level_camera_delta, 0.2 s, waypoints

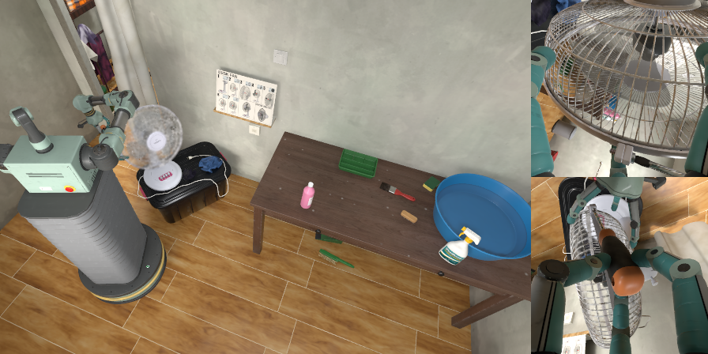R -917 1370 1408, 12 98 15, -28 -11 95, 26, tips 0 -18 145, 21 11 146, -17 13 146. L -864 1589 1427, 87 21 45, -24 -61 75, 142, tips 0 87 144, 67 -39 147, -76 -47 142. Base. Camera 1614, 3 79 62, 100 -4 0

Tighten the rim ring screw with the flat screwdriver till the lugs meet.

R500498501500500500485t503521489i452489463m539477466 L500500500500500500497t500495502i501500500m508508504
